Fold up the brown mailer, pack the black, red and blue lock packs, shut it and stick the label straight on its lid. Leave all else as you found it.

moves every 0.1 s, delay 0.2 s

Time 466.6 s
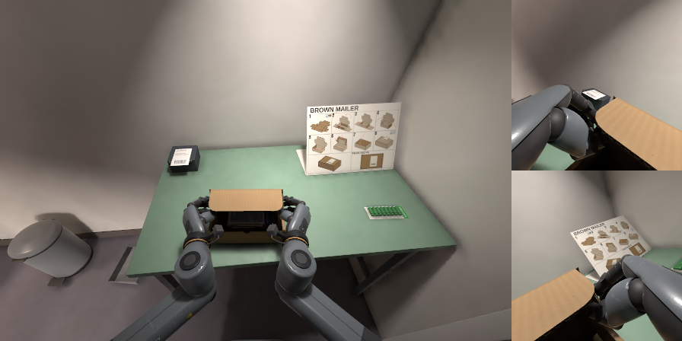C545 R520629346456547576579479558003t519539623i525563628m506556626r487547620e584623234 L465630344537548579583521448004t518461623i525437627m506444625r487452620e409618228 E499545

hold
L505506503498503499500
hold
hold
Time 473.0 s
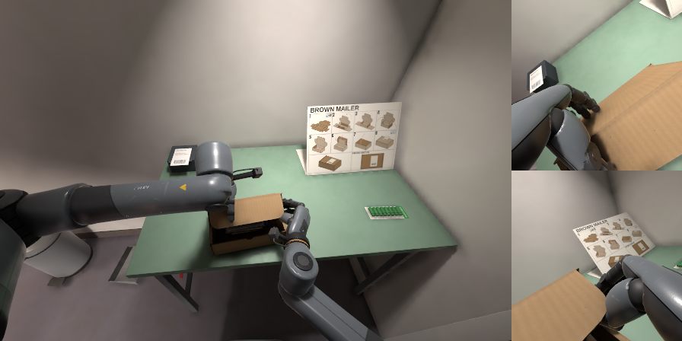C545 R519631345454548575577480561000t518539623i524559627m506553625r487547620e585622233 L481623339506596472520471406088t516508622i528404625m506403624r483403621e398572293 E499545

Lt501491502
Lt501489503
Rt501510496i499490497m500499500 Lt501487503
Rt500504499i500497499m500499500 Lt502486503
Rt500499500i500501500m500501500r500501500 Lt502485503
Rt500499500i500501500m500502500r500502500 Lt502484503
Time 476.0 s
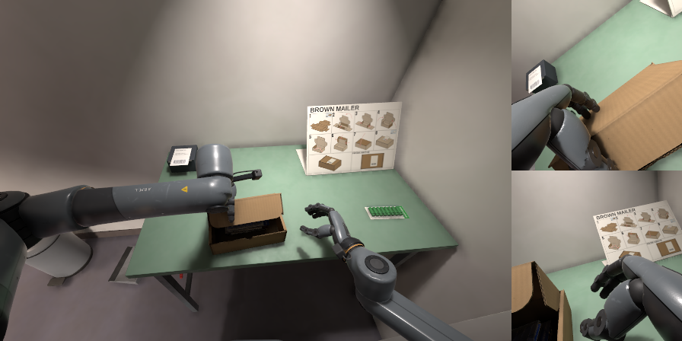C545 R541634335433558546542479588043t517517624i526576625m506577625r485576621e615596223 L480625339506596472520472406084t517504624i528403625m506403625r483403621e398573293 E499545

Re498500495 Lt500493501i500503500
Lm500502500
hold
R500500500 Li500503501m500502500
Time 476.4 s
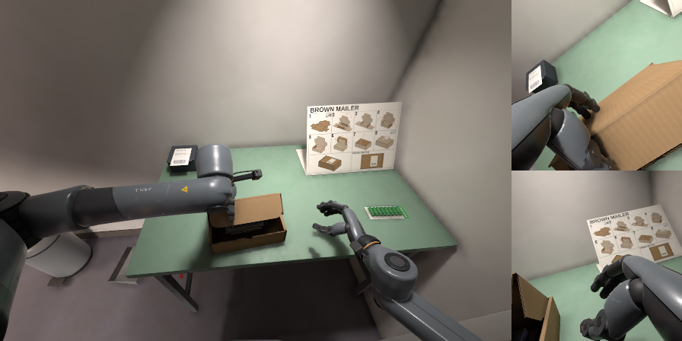C545 R548632335433558546542478588043t517517624i526576625m506577625r485576621e615594217 L480625339506596472520472406082t517502624i528404625m506403625r483407621e398573293 E499545

Lr500501500
L500502500502500501500
L500504500507500502500
L500505500510500502500m500502500
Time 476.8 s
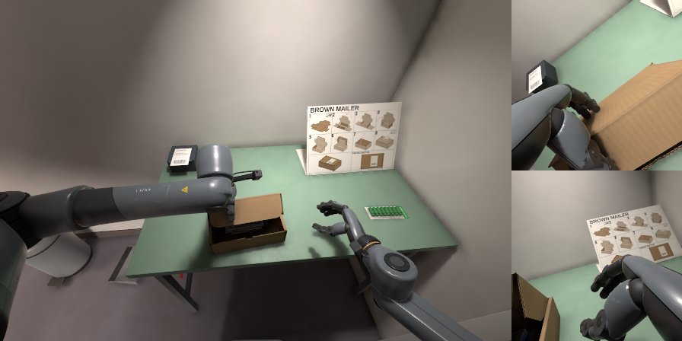C545 R548632336433558547542478588043t517517624i526576625m506577625r485576621e614594217 L480625339506596473520473406081t517501624i528404625m506404625r483408621e398573293 E499545

L499505500509500502500m500501500
L499505500508500501500t500496501
L500506499507500501500
L500506497507500502500
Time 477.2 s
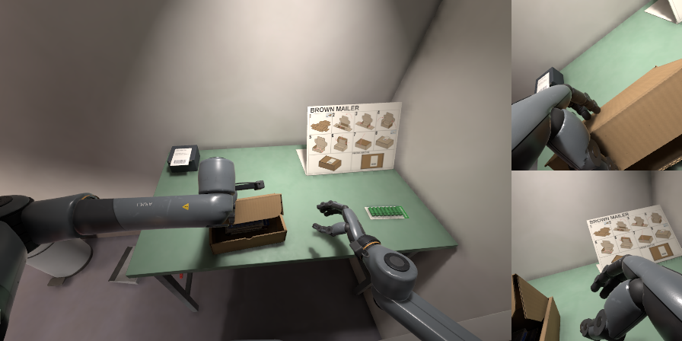C545 R548632336433558547542478588043t517517624i526576625m506577625r485576621e614594217 L480627340503599486521485403078t517500624i528406626m506406625r483408621e398574292 E499545

L501506496507500502500t500496500
L501507495508500501500i500501500
L501509493509500502500e500505498
L501511493510500502500t501498500i500502500m500501500r500501500
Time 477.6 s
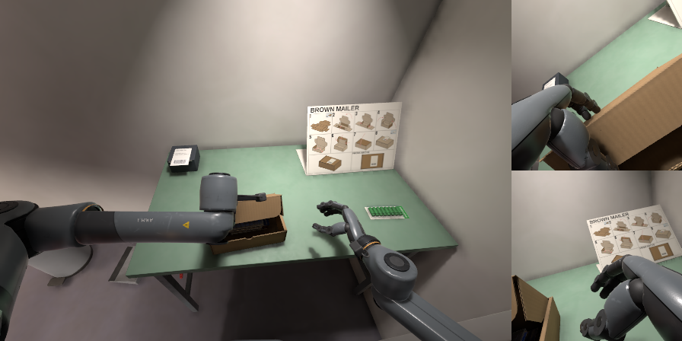C545 R548632336433558547542478588043t517517624i526576625m506577625r485576621e614594217 L481628339501600496521496402076t516499625i528406626m506405625r483408621e397576291 E499545

L501511493510500502500t501498500i500503500
L501511493510500502500t501497500
L501512494510500502500i500503500m500502500
L501512494510500502500t500496500i500504500
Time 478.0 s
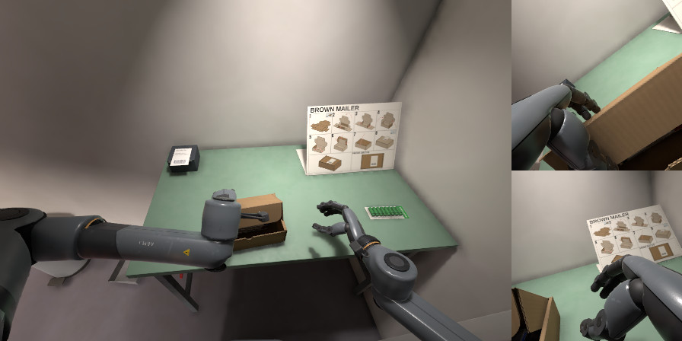C545 R548632336433558547542478588043t517517624i526576625m506577625r485576621e614594217 L481632336498599511521512403076t517498624i528406625m506405625r483409621e398579290 E499545

L501512494510500502500m500503500
L501512495510500502500
L501512495510500503500e506508501
L501510496508500502500
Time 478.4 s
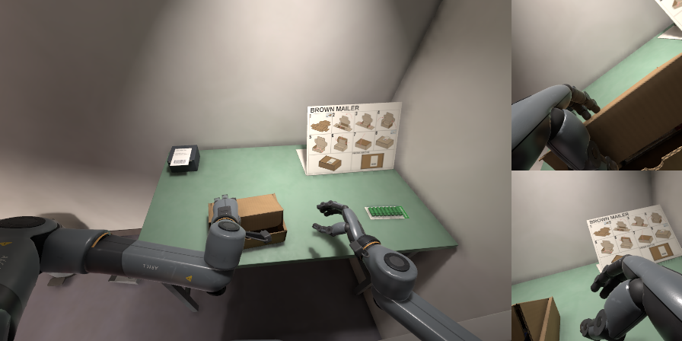C545 R548632336433558547542478588043t517517624i526576625m506577625r485576621e614594217 L481636335495596527520528406075t516498624i528406625m506406625r483409621e399584289 E499545

L501506498r500501500
hold
Lt501498501
hold
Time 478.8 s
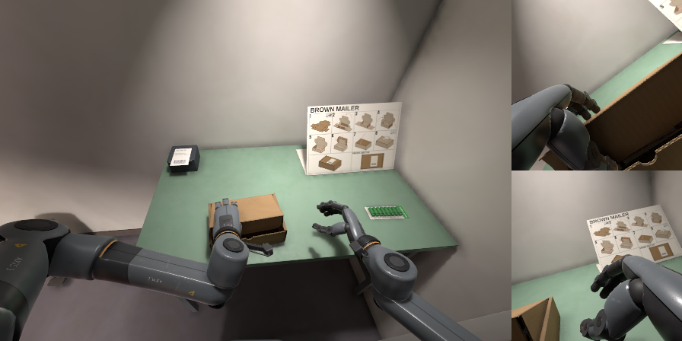C545 R548632336433558547542478588043t517517624i526576625m506577625r485576621e615594217 L482639334492593536520537409074t516497624i528406625m506406625r483409621e402587289 E499545

L500503499498501500500t501499500i500502500m500501500
L500503500496501499500t500500499i500499500m500500501r500499500
L500503499494500499500t500502499m500499500
L500502498492500499500t500502500i500499500m500498500r500498500
L500502497489500498500t500504500i500499500m500498500r500498500
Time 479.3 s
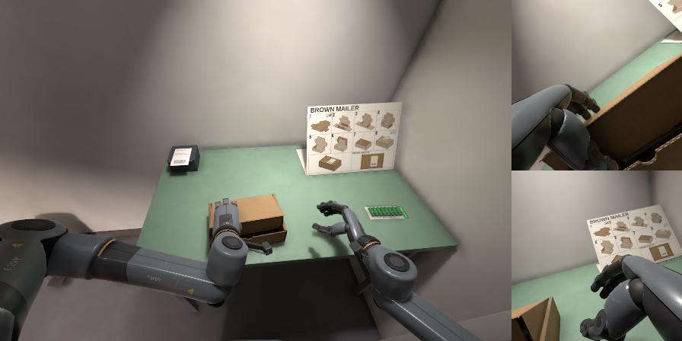C545 R548632336433558547542478588043t517517624i526576625m506577625r485576621e614594217 L482639334493594533520534408075t517496624i528405625m506405625r483408621e401586289 E499545

L500503496488500498500t499505500i500498500m500498500r500497500
L501503495489500498500t500509500i500495501m500495501r499494500
L501504495489500498500t500508500r499494500
L501506495489500497500t501505499m500498500
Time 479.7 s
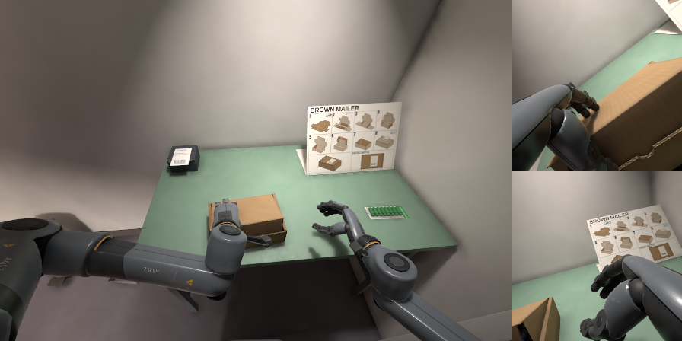C545 R548632336433558547542478588043t517517624i526576625m506577625r485576621e614594217 L482639332495598520520521404084t516501624i528400624m506400624r483404621e400585288 E499545

L500506497489500497500t500501500e497495500
L500507498490500498500m500502500
L500507498492500499500m500504501
L500508498494500499500m500505501
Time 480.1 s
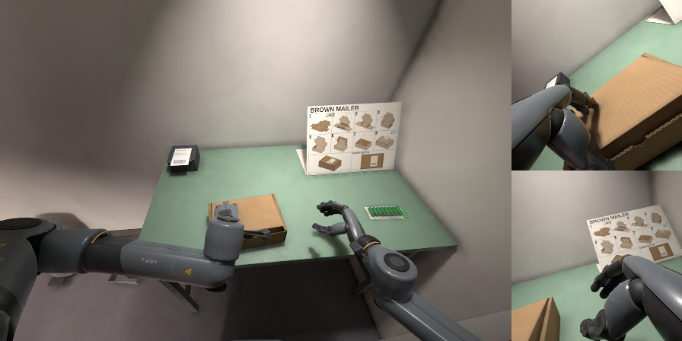C545 R548632336433558547542478588043t517517624i526576625m506577625r485576621e614594217 L483640330499600507521507402096t517508623i529397624m506394624r483399621e399584288 E499545

L500508498
L500501499m500507502
L500490499i500502500m500508502
L496476499m500507501
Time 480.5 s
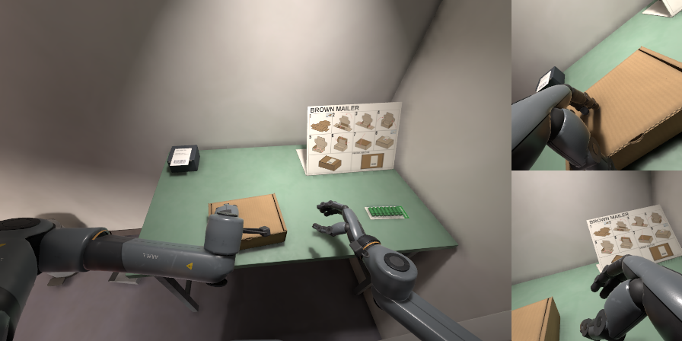C545 R548632336433558547542478588043t517517624i526576625m506577625r485576621e614594217 L483642329500600501521501402095t516507624i529398625m506394624r483399621e399584288 E499545

L489463498m500501500e487479499
L488467497m500498499
L494483499
L499496500
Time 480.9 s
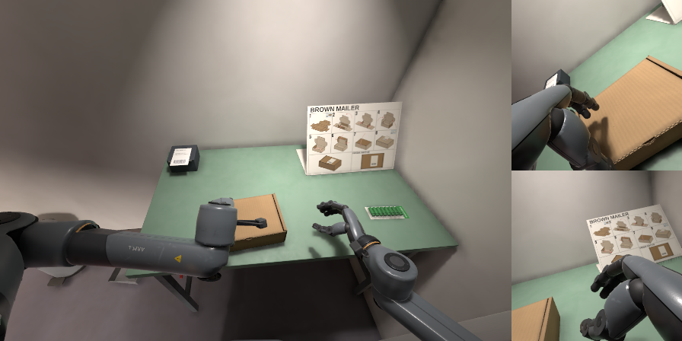C545 R548632335433558547542478588043t517517624i526576625m506577625r485576621e614594217 L480630328500600501521501402090t516507624i528400625m506401625r483399621e396579287 E499545

hold
hold
hold
hold
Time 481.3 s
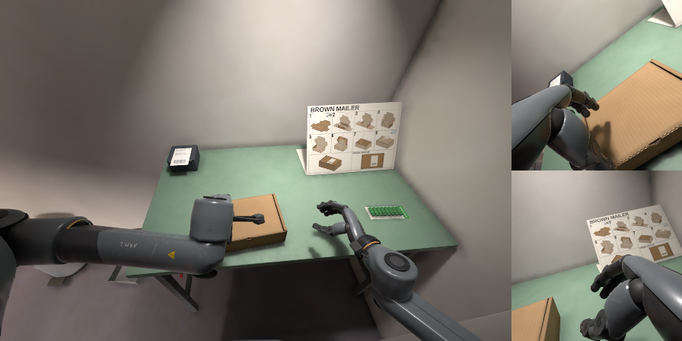C545 R548632335433558547542478588043t517517624i526576625m506577625r485576621e615594217 L479628328500600500521500402091t516507624i529400625m506399624r483399621e394577287 E499545

Lt500501500i500499500m500499500r500502500
Lt500503499i500497500m500498500r502518499
Lt500504499i500496499m500496500r504547485
Lt501505499i500496499m500495500r504555460
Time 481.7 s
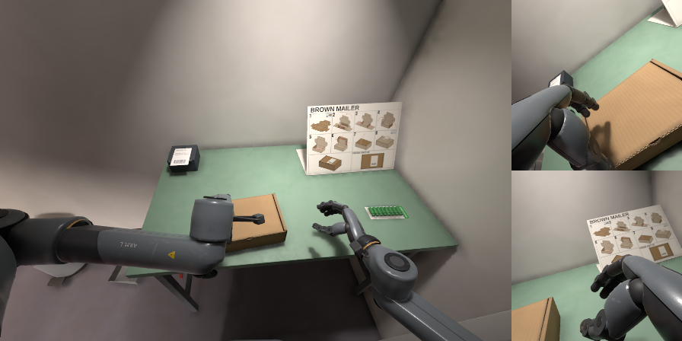C545 R548631336433558547542478588043t517517624i526576625m506577625r485576621e615594217 L479628328500600500521500402092t516508623i529399624m506399624r483401621e394577287 E499545

Lm500496500r502537449
hold
Lt500501500
Lr500500496
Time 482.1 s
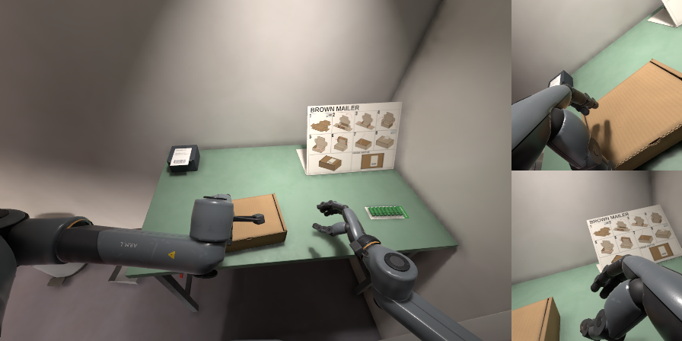C545 R548631336433558547542478588043t517517624i526576625m506577625r485576621e615594217 L479628328500600500521500402096t517512622i529395624m506394625r487460575e394577287 E499545

L497499502501500500500t500497501i500503501m500503500
L485498514507501501500t500492502i499508501m500509500
L473496527514502502500t500487502i499511501m500512500
L466495533516502502500t499489501i499512500m500512500
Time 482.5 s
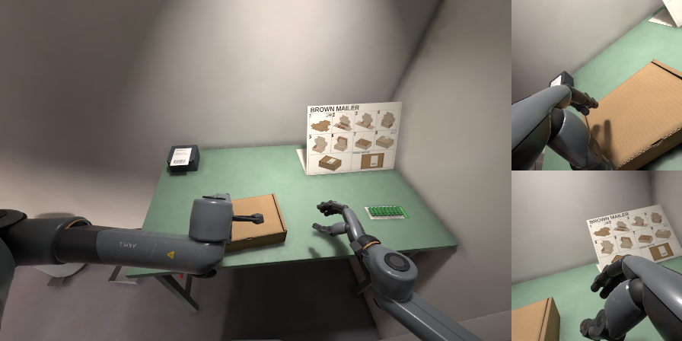C545 R548632335433558547542478588043t517517624i526576625m506577625r485576621e614594217 L478628329500600502521502402096t517512622i529396624m506395624r487460567e394577287 E499545

R499500500500500499500 L465495534517501502500t499489500i499511500m500512500
L466496534517501503500t500491499i499512500m500512500e484486482
L467497533517502503500t500490500i499512500m500512500e488488484
L467497534517502502500t500489500i499511500m500512500e489491484
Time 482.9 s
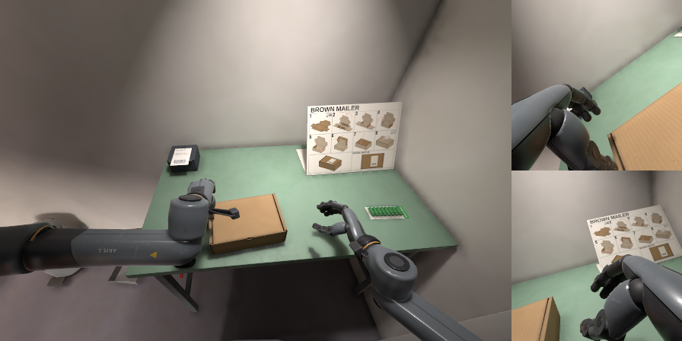C545 R548632336434559546542478588043t517517624i526576625m506577625r485576621e615594217 L463626345496596526518527405068t517496624i527412625m506411625r487460567e386572279 E499545

L466499533517502502500t500489500i499512500m500512500e492496486
L465501533518502502500t500490500i500505500m500507500e495500489
L465505534518501502500t500491500i499506500m500505500e497503493
L466507534517501502500t500499500
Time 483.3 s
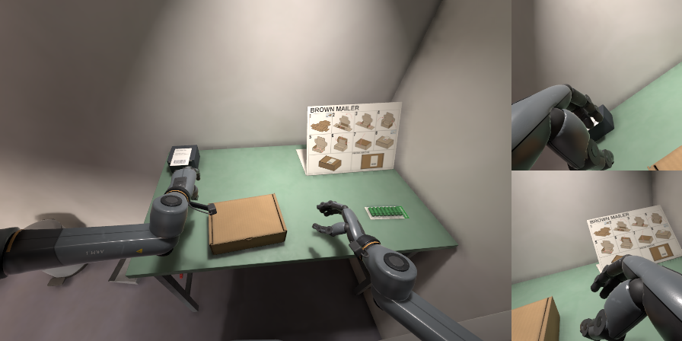C545 R548632336434559547542478588043t517517624i526576625m506577625r485576621e615594217 L448624360493586550514551415040t517483624i526427625m506427625r487460567e381567272 E499545

L467508534517502502500t501490497i499509498m500508498r500500498
L466508534517502502500t500497500i500501500m500501500r500500499
L466508534517502502500t500492498i500503499m500503499r500500499
L466507534517502503500t499502501i500497501m500497501r500500501e510514511
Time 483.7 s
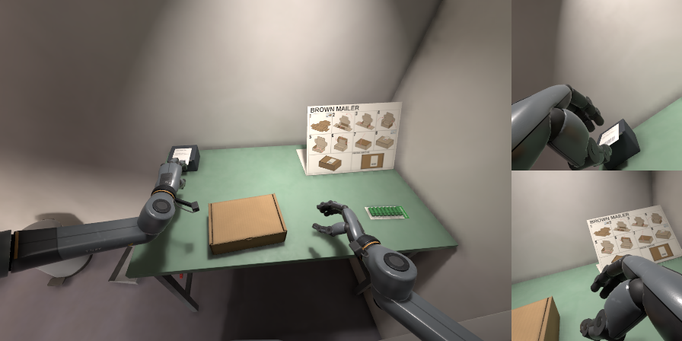C545 R548632336434559547542478588043t517517624i526576625m506577625r485576621e615594217 L433627376491570571510571431025t517475623i525434624m506433624r487460566e381570270 E499545

L469507532516502503500e513514515
L481504520510501501500t500504501m500498501
hold
hold
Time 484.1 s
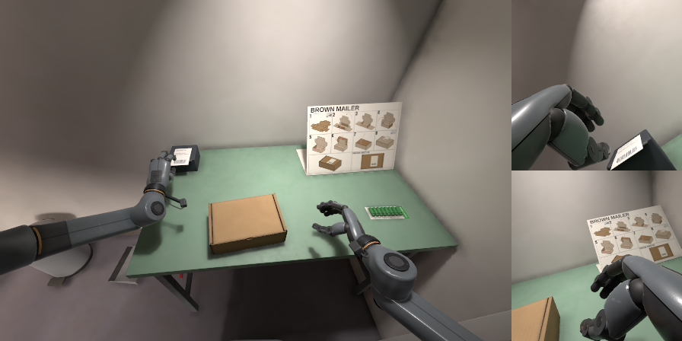C545 R548632335434559547542478588043t517517624i526576625m506577625r485576621e615594217 L419630391491551586505586449027t516475623i525431625m506431624r487460566e385577274 E499545

hold
hold
hold
L500501501
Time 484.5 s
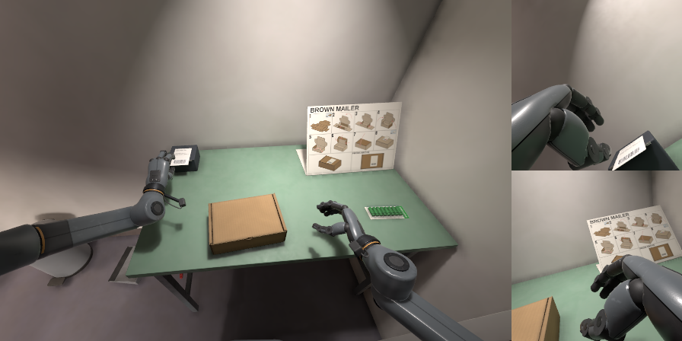C545 R548632336434559547542478588043t517517624i526576625m506577625r485576621e615594218 L418629391491550586505587450028t517476623i526431625m506430625r487460567e386578276 E499545

L500500501
hold
L500500500
hold
hold
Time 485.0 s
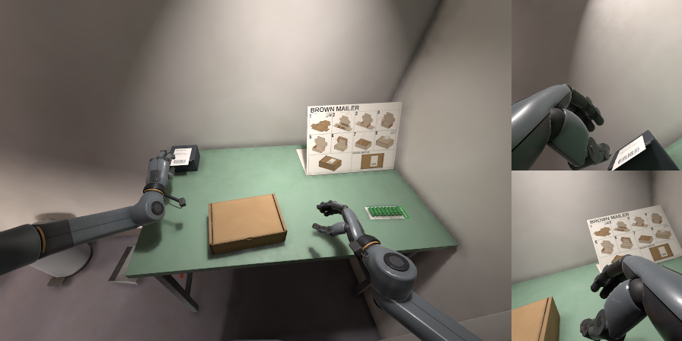C545 R548632336434559547542478588043t517517624i526576625m506577625r485576621e615594217 L418630391491550586505587450028t517476623i526431625m506430625r487460567e386578276 E499545

L499516509t500499500i500501500m500501500
L498531519
L498529524
L498519525
L498513522
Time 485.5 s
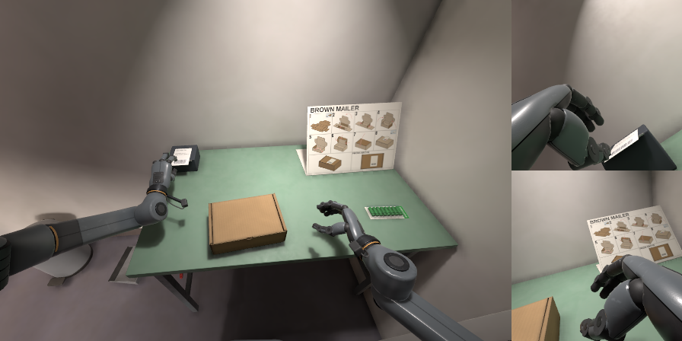C545 R548632336434559547542478588043t517517624i526576625m506577625r485576621e615594218 L418637396491550586505587450027t517475623i525432625m506431625r487460567e390583279 E499545

L498509518
L499507514
L499505510
L499503505
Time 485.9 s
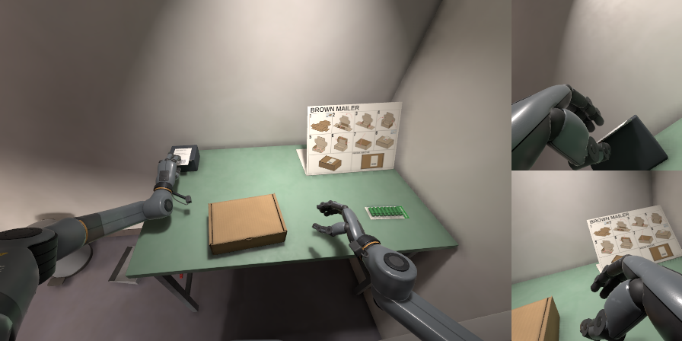C545 R548632336434559547542478588043t517517624i526576625m506577625r485576621e615594217 L417644405491550586505587450027t517475623i525432625m506431625r487460567e400588286 E499545

hold
hold
hold
hold
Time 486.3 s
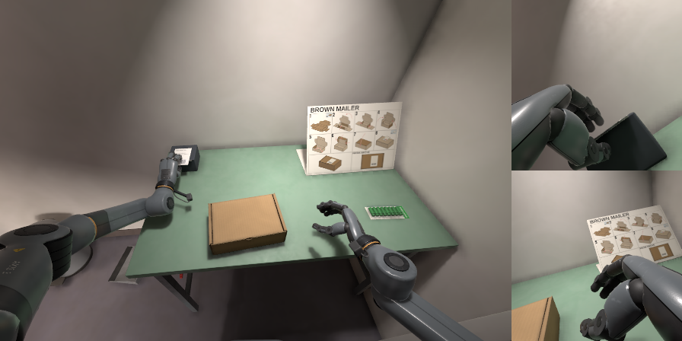C545 R548632335434559547542478588043t517517624i526576625m506577625r485576621e615594217 L417645408491550586505586450027t517475623i525432625m506431625r487460567e403590288 E499545

Lt500498500i500504500m500503500
Lt500495500i499506500m500505500
Li499506500m500505500
Lt500496500i499506500m500505500
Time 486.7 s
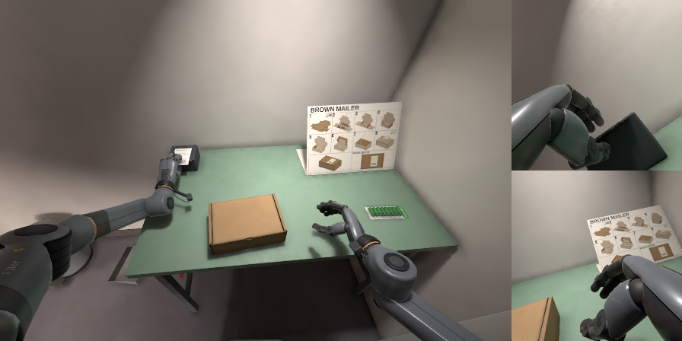C545 R548632336434559547542478588043t517517624i526576625m506577625r485576621e615594217 L416645408491550586505586450024t517474623i525434625m506433625r487460567e403590288 E499545

Lt500496500i499506500m500505500
Lt500496500i499506500m500505500
Lt500496500i499507500m500506500
Lt500496500i499506499m500506499
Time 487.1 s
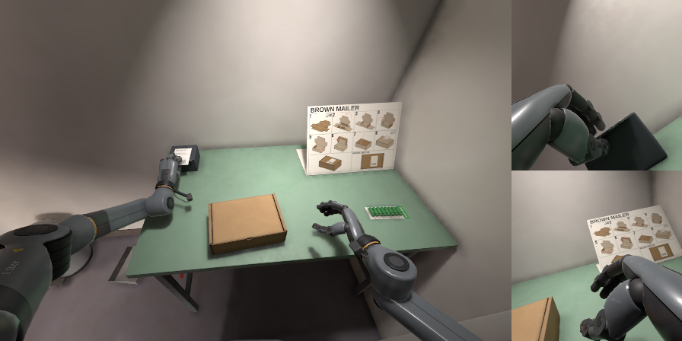C545 R548632336434559547542478588043t517517624i526576625m506577625r485576621e615594217 L416645408491550586505586450011t517468623i524442625m506440625r487460567e403590288 E499545

Lt500496500i500502499m500506500
Lt500496500m500505500
Lt500496499i500505499m500502499
Lt502485494i499510496m500506495r500500498
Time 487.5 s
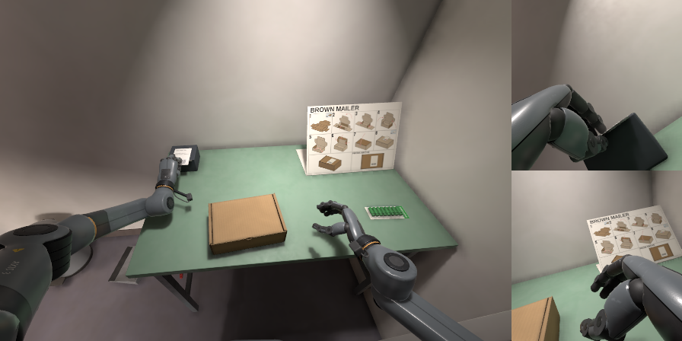C545 R548632336434559547542478588043t517517624i526576625m506577625r485576621e615594217 L416645408491550586505587450003t517465624i524446625m506446625r487460567e403590288 E499545

Lt503475489i499515494m500512492r500500497
Lt503474488i499516493m500513492
Li499517493m500513493r500500497
Lt503477490r500500497
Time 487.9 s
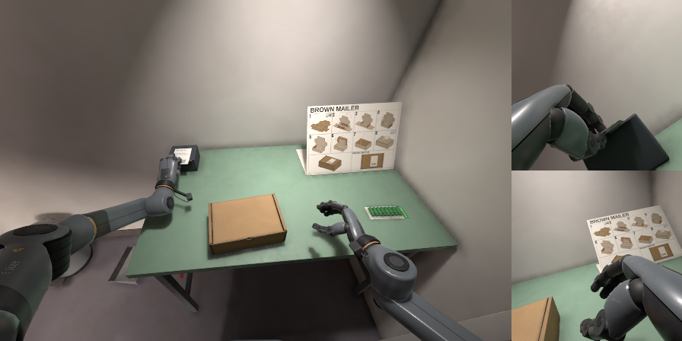C545 R548632336434559547542478588043t517517624i526576625m506577625r485576621e615594218 L416644408491550586505587451000t517460622i524447625m506446624r487460564e402590288 E499545

Lr500500497
Lr500500497
hold
R499500501500499499500t500503500i500497500m500497500r500497500 Li499517492r500499497
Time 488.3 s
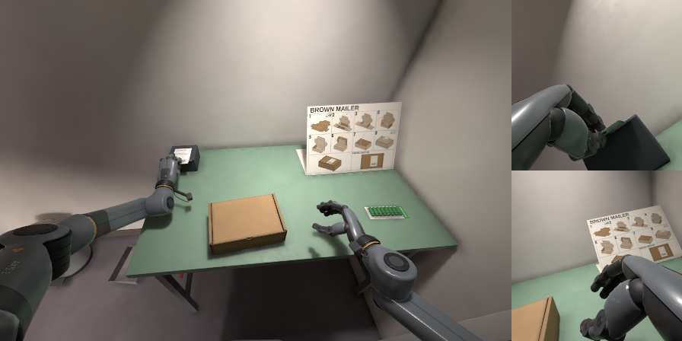C545 R548632336434559547542478588043t517517624i526576625m506577625r485576621e615594218 L416644408491549587505587451000t517460622i524447625m506447624r487460561e403590288 E499545

R494498504501495495500t500505500i499495500m500495500r500495500 L500501500
R488496508502490491500i499495500m500495500r500495500 L500496500
R486495509502487489500t500505500i499494500m500495500r500495500 L501490500r500499499
R487494509502487488500t500504500m500496500 L501482498
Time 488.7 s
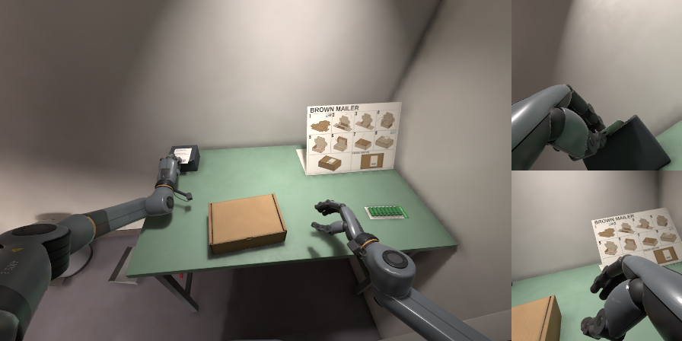C545 R546631337435562544536475590036t517520624i526573625m506573625r485573621e616593220 L416643408491550586505587451000t517460622i524448625m506448624r487459558e402589288 E499545

R487494507502488488500t500507499i500496499m500498499 L502467493e478479492
R486494507503487488500t500502500i500499500m500499500 L504456487e472472487
R486493507503487488500 L515458480497499500500
R486494508502488488500i500501500 L526468474494498499500
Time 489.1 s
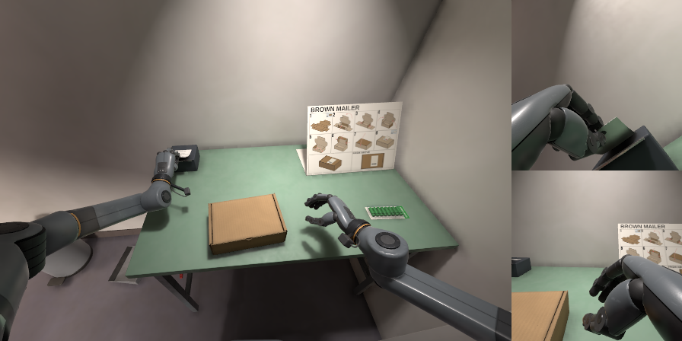C545 R540629340439572534513467593025t517526623i525567624m506569624r485569621e623584234 L417632406491550586505586450000t517459622i524448625m506448623r487458557e396584285 E499545

R486495509502488488500 L533476472493498499500
R487495509502487488500 L537482470493499499500e491490492
R486494508502487488500 L539487469493499499500e495493496
R486494507502487488500 L539489468495498500500e499499499
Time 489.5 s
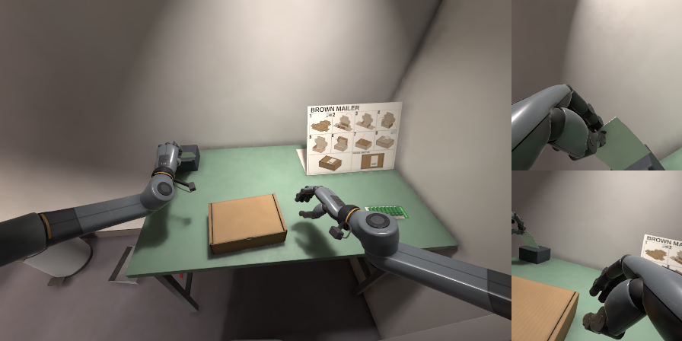C545 R534628343448581526489463592026t517525624i525568624m506569625r485569621e626575250 L429620395490558581508581442000t517459622i524448625m506448623r487458557e387575278 E499545

R486494507502487488500 L539494467497498500500e503506501
R486494508503488488500 L539498466499498500500e506511503
R485494508503488488500 L539499466e509515505
R485494508502487488500 L538500466501499500500e512518506
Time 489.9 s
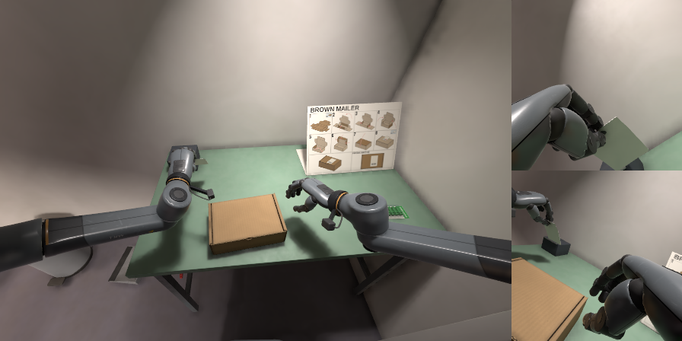C545 R528626346459589520464464586026t517525624i525568624m506569625r485569621e625565263 L446616380488564576510577437000t517459622i524448625m506448623r487458557e386575277 E499545

R485494508502487488500 L538500465501498500500e515521507
R484494508502488488500 L539500465501498500500e518523508
R484495508502488488500 L539501466501498500500e521524509
R486495507503488489500 L538501466502499501500
